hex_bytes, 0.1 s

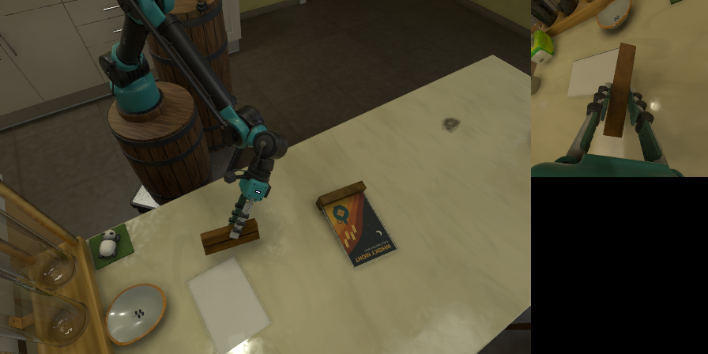R -84 767 354, -40 69 -60, -31 52 80, 29. Camera 856, 1 82 57, 100 -1 0

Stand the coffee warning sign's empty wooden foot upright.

89C85185583F8328C0FFF
